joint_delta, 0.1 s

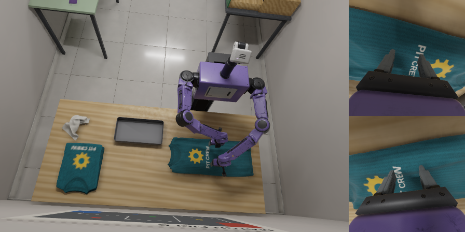R joints 94 6 60 93 -66 -71 102, 416 40 876, 0 0 -100, -4 100 0, 62. L joints 89 10 62 64 -55 -77 -106, 573 54 874, -1 0 -100, 4 -100 0, 62. Torso joints 823. Base. Camera 851 -409 2479, -38 7 -92, -5 99 10

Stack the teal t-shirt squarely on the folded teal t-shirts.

R496489498489497507513500 L492487503480497501482500 B500500500
